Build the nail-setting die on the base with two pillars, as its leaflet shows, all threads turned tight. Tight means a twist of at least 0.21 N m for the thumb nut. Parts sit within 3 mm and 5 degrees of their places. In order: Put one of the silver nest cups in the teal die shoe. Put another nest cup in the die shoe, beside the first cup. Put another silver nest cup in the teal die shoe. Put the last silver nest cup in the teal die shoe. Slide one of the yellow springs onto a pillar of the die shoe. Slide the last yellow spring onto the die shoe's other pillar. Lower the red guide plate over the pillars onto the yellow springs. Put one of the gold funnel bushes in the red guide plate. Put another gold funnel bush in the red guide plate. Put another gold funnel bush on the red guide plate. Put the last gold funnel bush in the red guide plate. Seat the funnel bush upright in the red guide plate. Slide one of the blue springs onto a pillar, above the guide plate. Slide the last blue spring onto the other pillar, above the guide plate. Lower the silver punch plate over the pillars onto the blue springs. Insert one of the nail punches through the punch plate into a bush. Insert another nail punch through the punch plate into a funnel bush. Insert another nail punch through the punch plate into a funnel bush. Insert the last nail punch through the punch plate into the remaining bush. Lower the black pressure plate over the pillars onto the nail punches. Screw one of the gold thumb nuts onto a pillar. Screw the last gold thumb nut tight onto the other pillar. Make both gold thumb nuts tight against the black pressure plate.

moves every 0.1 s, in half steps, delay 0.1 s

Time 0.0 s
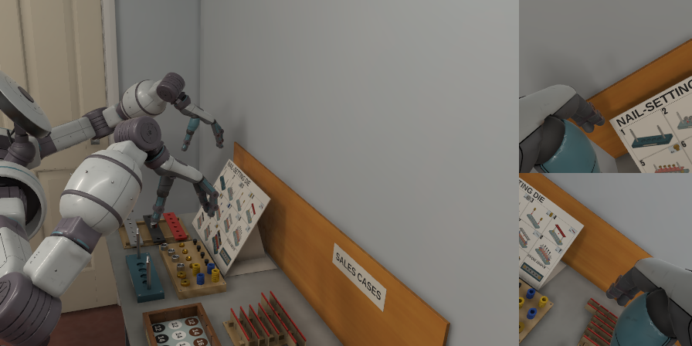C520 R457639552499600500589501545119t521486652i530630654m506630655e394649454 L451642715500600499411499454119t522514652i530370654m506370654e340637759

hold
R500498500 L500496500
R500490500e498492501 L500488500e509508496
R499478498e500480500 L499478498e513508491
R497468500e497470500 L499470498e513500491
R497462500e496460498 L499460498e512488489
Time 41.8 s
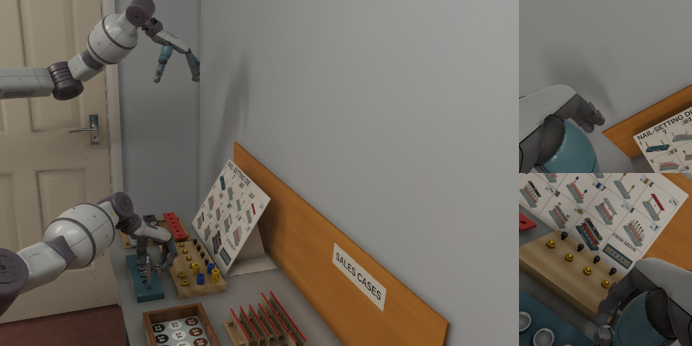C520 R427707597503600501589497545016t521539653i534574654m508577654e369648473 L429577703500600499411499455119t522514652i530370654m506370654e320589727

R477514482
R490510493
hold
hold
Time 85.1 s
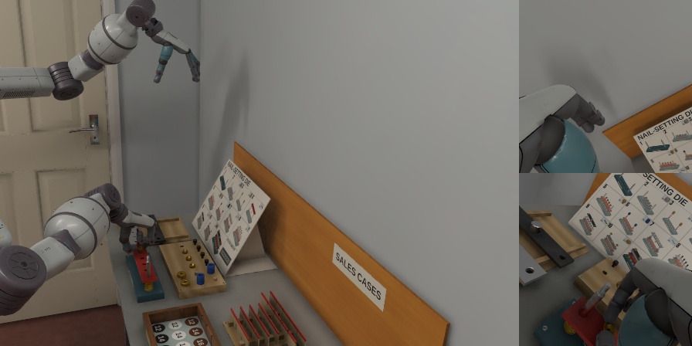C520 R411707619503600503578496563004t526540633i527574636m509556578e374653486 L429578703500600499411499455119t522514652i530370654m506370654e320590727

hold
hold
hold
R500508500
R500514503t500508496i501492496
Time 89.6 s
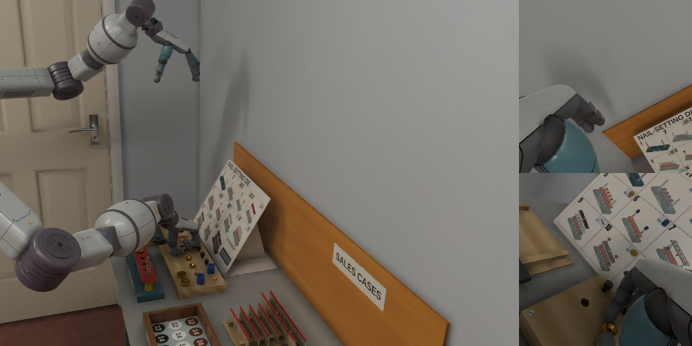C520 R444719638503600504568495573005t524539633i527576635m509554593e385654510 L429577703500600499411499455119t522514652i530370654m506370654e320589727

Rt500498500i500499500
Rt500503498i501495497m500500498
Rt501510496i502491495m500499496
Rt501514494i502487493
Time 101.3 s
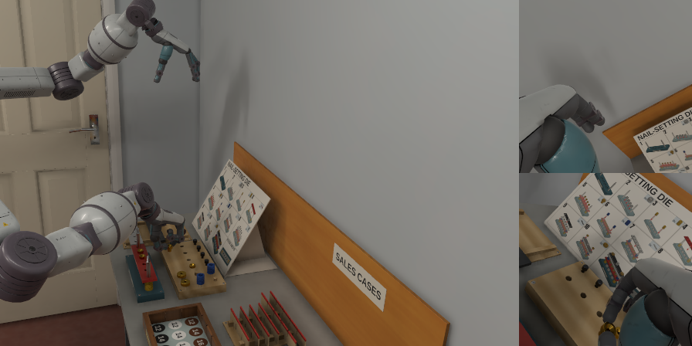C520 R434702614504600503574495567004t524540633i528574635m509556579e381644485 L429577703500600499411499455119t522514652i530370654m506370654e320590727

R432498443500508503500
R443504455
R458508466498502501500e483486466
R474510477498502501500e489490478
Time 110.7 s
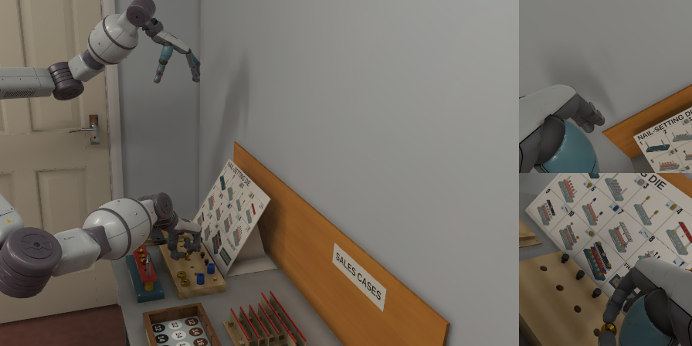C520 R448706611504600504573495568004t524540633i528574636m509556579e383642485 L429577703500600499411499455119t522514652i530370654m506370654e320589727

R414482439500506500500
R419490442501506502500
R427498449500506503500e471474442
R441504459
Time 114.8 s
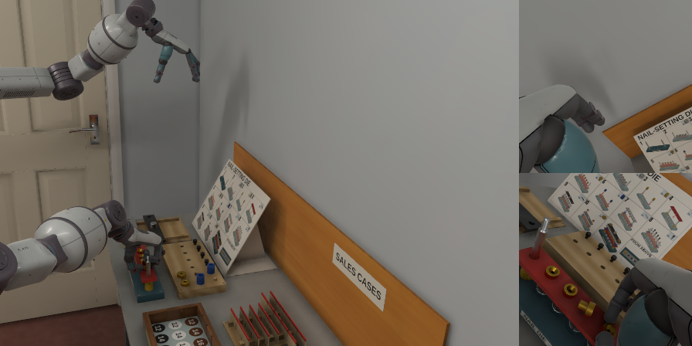C520 R422709593503600502578496563006t527539633i527575636m509556579e370637464 L429578703500600499411499455119t522514652i530370654m506370654e320590727

Rt500496500i500504500
Rt499498500i500504500m500499505
Rt498500500m500500507
Rm500500507
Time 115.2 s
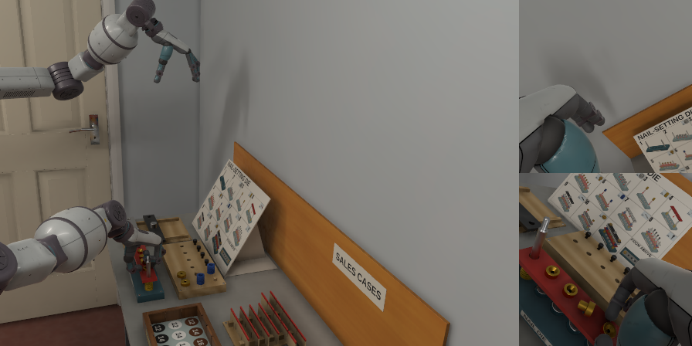C520 R422709592503600502578496563012t527535633i526580636m509555581e370637464 L429578703500600499411499455119t522514652i530370654m506370654e320590727

Rt498501500m500500508
R500498500m500500506
R500488500m500499505
R500476500t500498500i500502500
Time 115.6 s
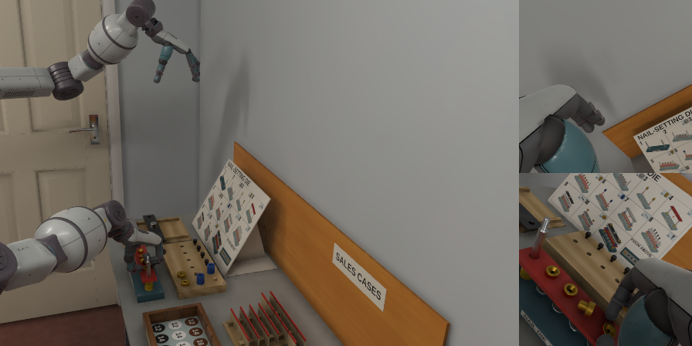C520 R422709592503600502578496563011t524536633i526580636m509555591e370637464 L429578703500600499411499455119t522514652i530370654m506370654e320590727

R501462502504500502500m500500502
R500454503507500507500
R499460508515500514500
R493474515522500521500
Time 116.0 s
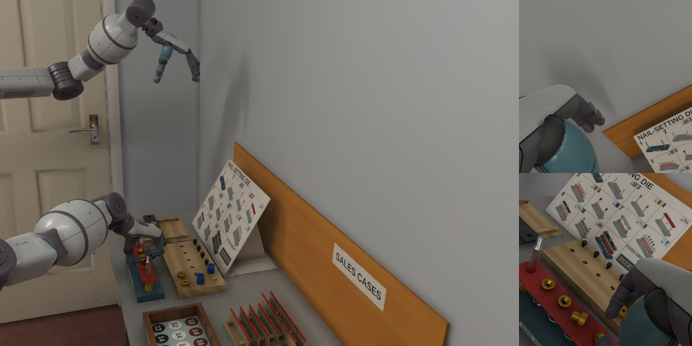C520 R422701593501600506578496563014t524534633i526582636m509555593e371634463 L429578703500600499411499455119t522514652i530370654m506370654e320590727

R492490520528500525500e499482486
R492494520529500523500
R494500522529500523500
R490506524526500523500
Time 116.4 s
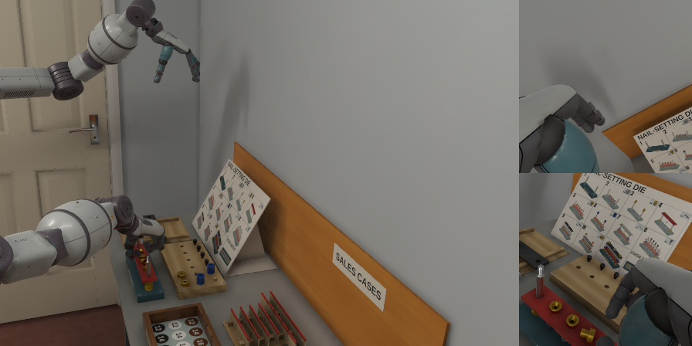C520 R419698598485596524578497562014t524534633i526582636m509555593e371631460 L429578703500600499411499455119t522514652i530370654m506370654e320590727

R492510520520500518500
R495510514515500511500
hold
hold
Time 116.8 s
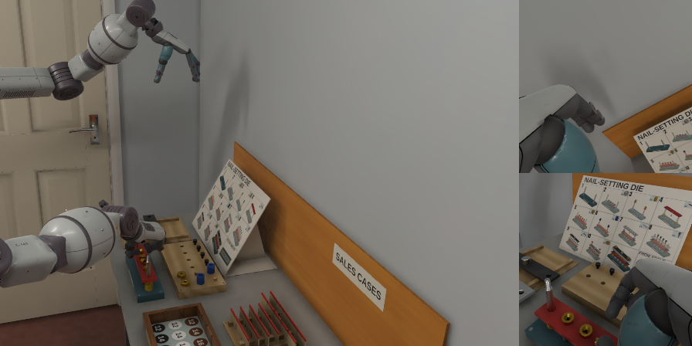C520 R418700602475590536579497562014t524534633i526582636m509555593e370632460 L429578703500600499411499455119t522514652i530370654m506370654e320590727

R500500500500500500500
hold
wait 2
R500512500
R500524500
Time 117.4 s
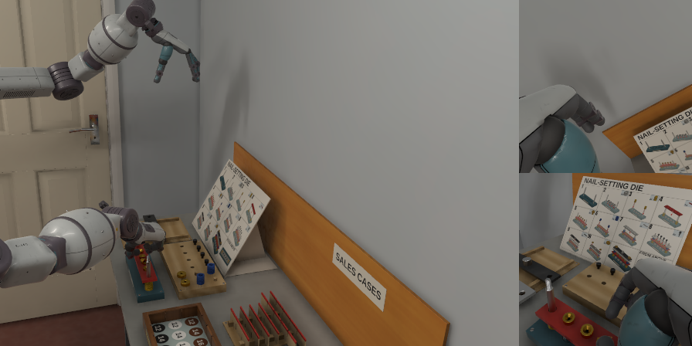C520 R418700602475590536579497562014t524534633i526582636m509555593e370632460 L429578703500600499411499455119t522514652i530370654m506370654e320590727

R500538500
R500540500
R500534500
R500522500
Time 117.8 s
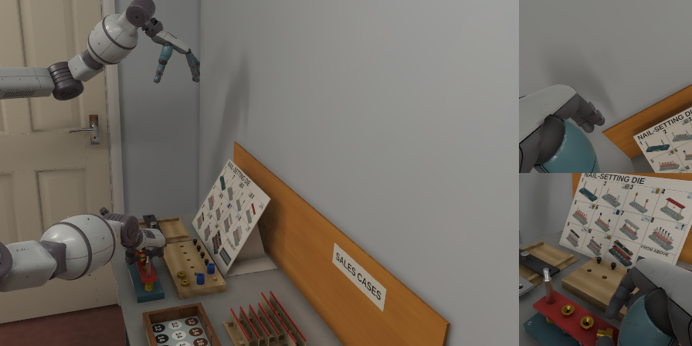C520 R418706602475590536579497562014t524534633i526582636m509555593e369635461 L429578703500600499411499455119t522514652i530370654m506370654e320590727

R500510500
hold
hold
Rt500503500i500496499
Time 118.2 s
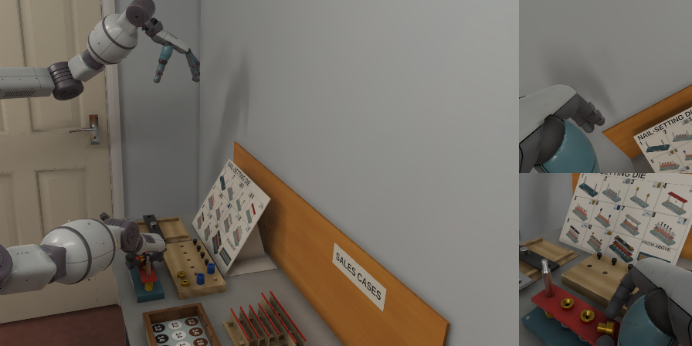C520 R418709602475590536579497562013t525534633i526582636m509555593e369636462 L429577703500600499411499455119t522514652i530370654m506370654e320590727

Rt499505500i500494499
Ri500495500
Ri500495500
Ri501495500
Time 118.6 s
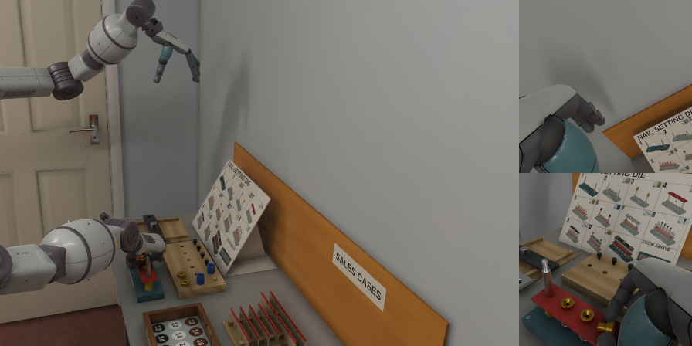C520 R418709602475590536579497562007t524539633i526577635m509555593e369636462 L429578703500600499411499455119t522514652i530370654m506370654e320590727

Rt500497500i500499500
Rt501502498i501496497m500500498
Rt501508496i501492495m500499496
Rt501512495i502489494
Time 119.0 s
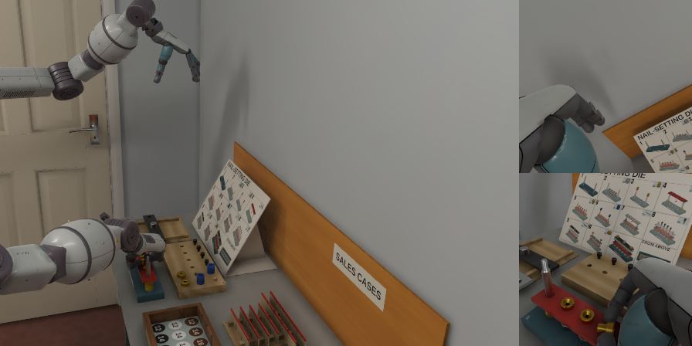C520 R418709602475590536579497562006t525538632i527574634m509555592e369636462 L429578703500600499411499455119t522514652i530370654m506370654e320590727

Rt500507498i501494498m500500496
Rt500504499i500496499m500500496
Ri501495499m500500496
Rt501504499m500500496
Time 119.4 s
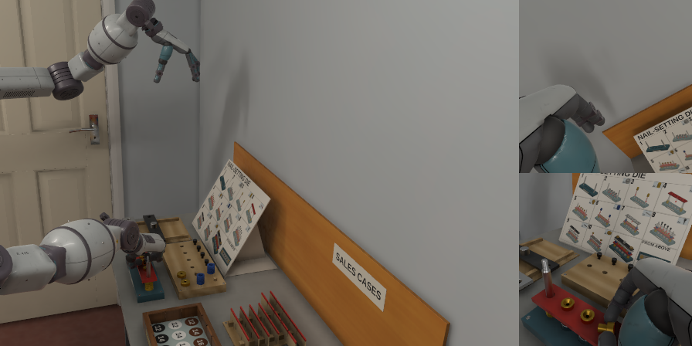C520 R418709602475590536579497562004t524540632i527574635m509554587e369636462 L429577703500600499411499455119t522514652i530370654m506370654e320590727

Rm500500496
hold
R500500500m500500496
R500492500
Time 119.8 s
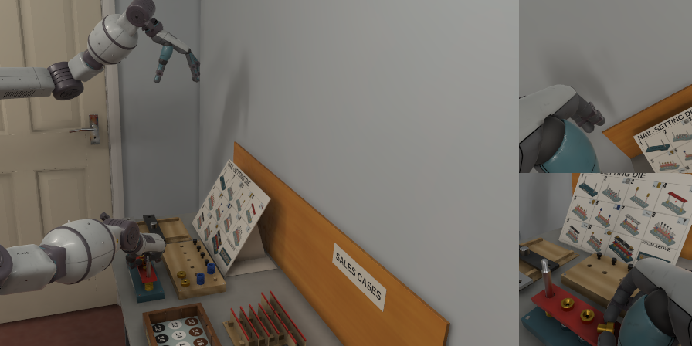C520 R418709602475590536579497562004t524540632i527574635m509554582e369636462 L429578703500600499411499455119t522514652i530370654m506370654e320590727

R500482500
R500474500499500498500t501506499i501494498m500502498
R498472501494498495500
R495478504485498486500
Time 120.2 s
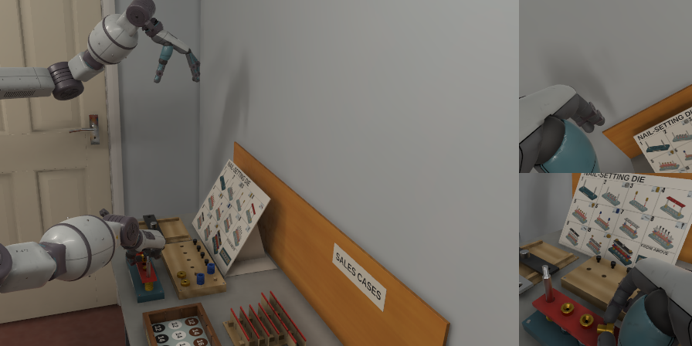C520 R418705602476590536579497562004t525540633i527573635m509556579e369635461 L429578703500600499411499455119t522514652i530370654m506370654e320590727

R495486506478498476500
R495492506473498470500t501507497i501493497
R496492505472498468500t501509496i501492496
R498492504473500470500t501510495i501491495
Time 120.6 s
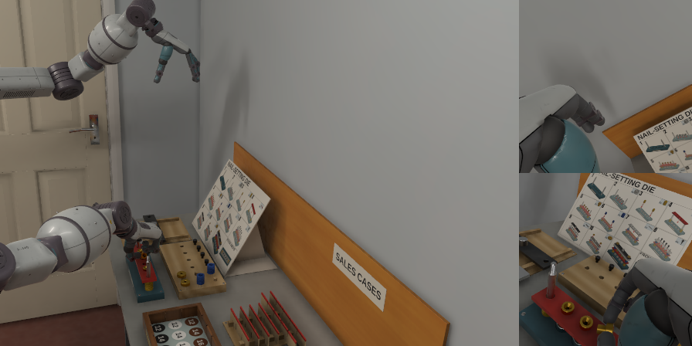C520 R418703602491597521577494564004t525540633i527573636m509556578e370637463 L429578703500600499411499455119t522514652i530370654m506370654e320590727

R496494505473500470500t501511495i501489495
R497496502472500468500t501513494i502488494e511522532
R495498504472498468500t502514493i503487493
R498498504471498469500
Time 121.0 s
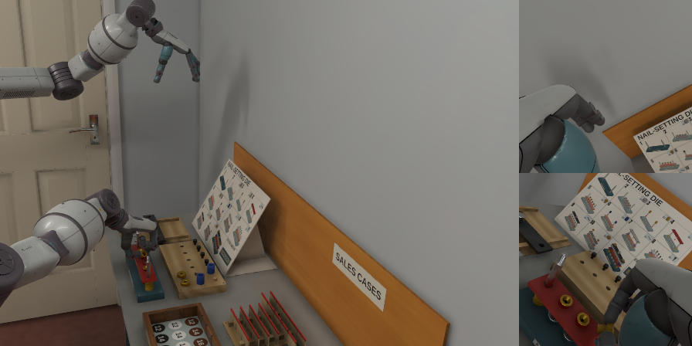C520 R418702602511599503575490565004t524540633i527573636m509556578e371642469 L429578703500600499411499455119t522514652i530370654m506370654e320590727

R495500504472498471500t502514494
R495500504472500471500
R495502504473500470500
R498502504472498468500
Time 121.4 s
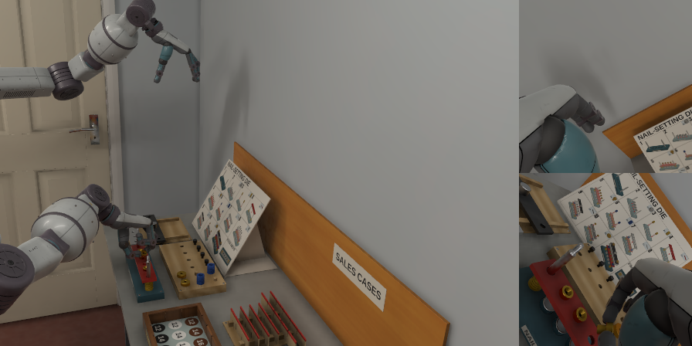C520 R418701602531594484572488568004t524540633i528573636m509556578e372647476 L429578703500600499411499455119t522514652i530370654m506370654e320590727

R497502502471498469500
R497502502471498469500e508524541
R497506502472500471500
R500506503473500470500t502512495i500488494
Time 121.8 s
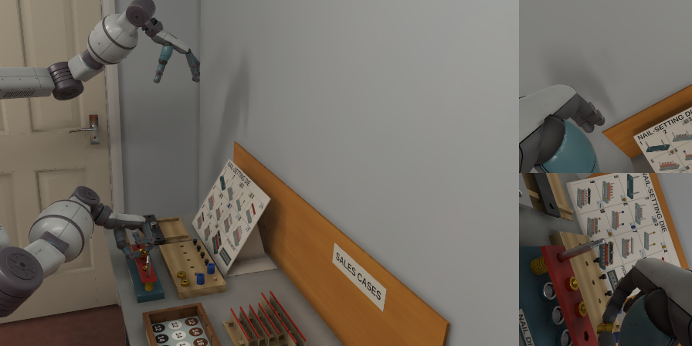C520 R418701601550581468568486572004t524540633i528573636m509556578e373653483 L429578703500600499411499455119t522514652i530370654m506370654e320590727

R501506502473500470500t503513494i501487493
R500506500471498469500t502512494i501489494
R499508498471498469500t502511495i502490495e505514534
R500508500475498471500t502510496i502491496
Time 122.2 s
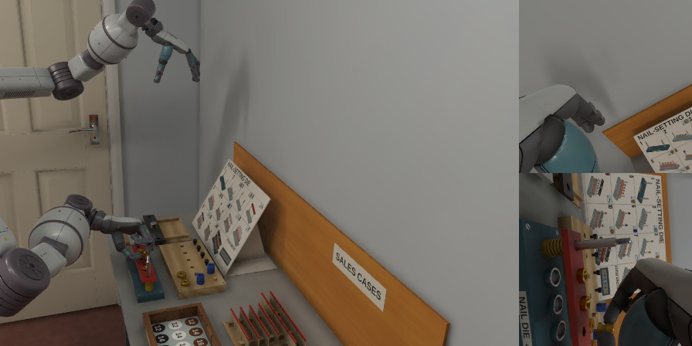C520 R419701601565561455565487575004t525540633i527573636m509556578e373657491 L429578703500600499411499455119t522514652i530370654m506370654e320590727

R500508500477500475500t501506497i501494497
R500506500486500483500
hold
R502498499499500498500t501507497
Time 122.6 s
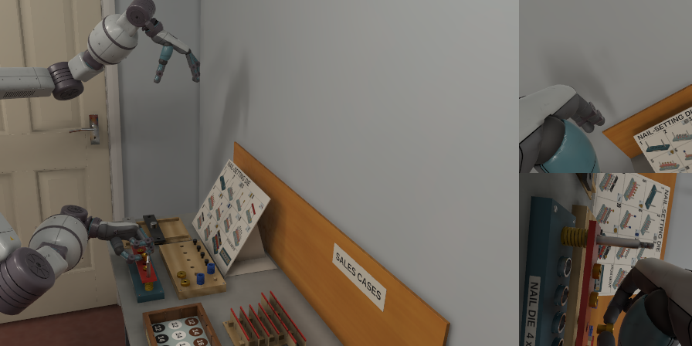C520 R420702600573544448562487577004t525540633i527573636m509556578e373660496 L429578703500600499411499455119t522514652i530370654m506370654e320590727

R500500500
hold
hold
R501506502494494505500
R500512503487486509500
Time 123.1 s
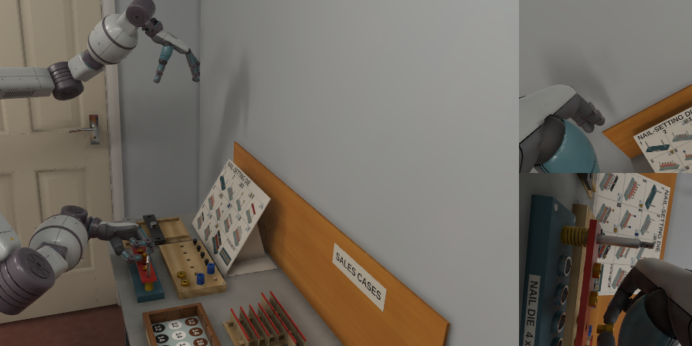C520 R420702600573544448562487577004t525540633i527573636m509556578e374660496 L429578703500600499411499455119t522514652i530370654m506370654e320590727

R498516501481484511500
R498514501484486512500t501508497i501493497
R498510501490490507500t501507497i501494497
hold
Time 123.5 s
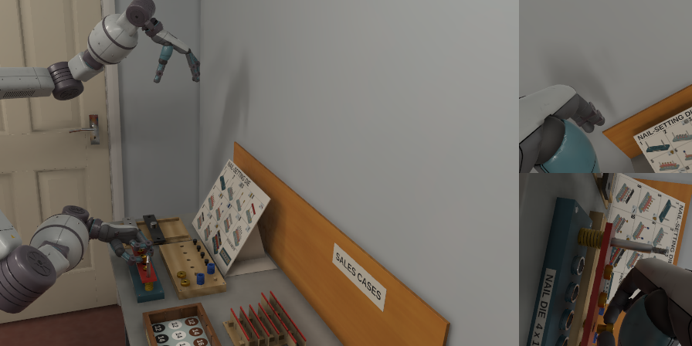C520 R420705601575544450555500583004t525540633i527573636m509556578e375657494 L429578703500600499411499455119t522514652i530370654m506370654e320590727

hold
hold
R501500502
R501502502
R501502502
